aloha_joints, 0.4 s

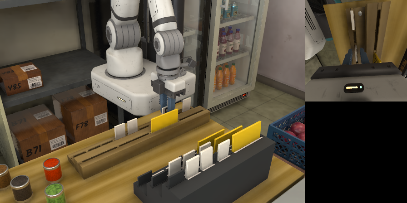R joints -73 16 135 0 29 -101, 167 346 44, 0 0 -100, 10 100 0, 24. Torso joints 490. Base. Camera 787 950 558, -59 -64 -49, -73 68 -1
[-1.273, 0.287, 2.350, -0.004, 0.503, -1.766, 0.21, 0.490, 0.000, 0.000, 0.000]

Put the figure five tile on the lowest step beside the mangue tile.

[-1.273, 0.287, 2.350, -0.004, 0.503, -1.766, 0.00, 0.490, 0.000, 0.000, 0.000]
